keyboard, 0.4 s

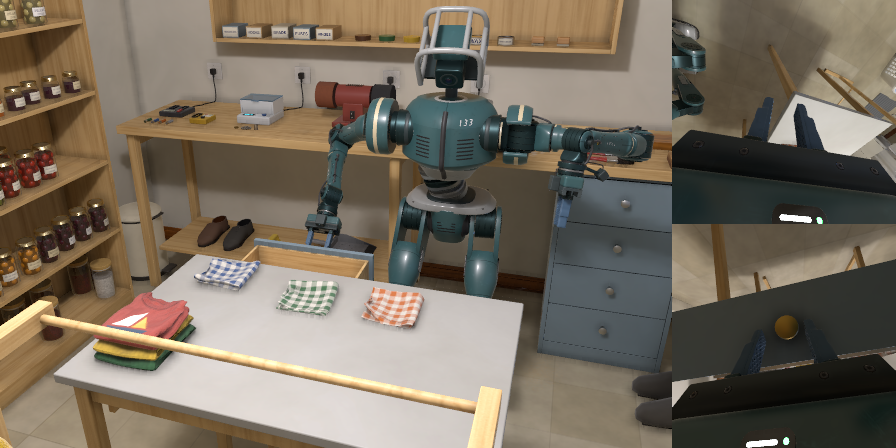R -85 925 1843, -26 63 -73, 95 1 -32, 52. L 560 673 1479, -16 96 -22, -12 -24 -96, 29. Base. Camera 1661, -1 41 91, 100 2 0

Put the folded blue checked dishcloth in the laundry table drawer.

R> a28 r47 w10 i8 l3 x3
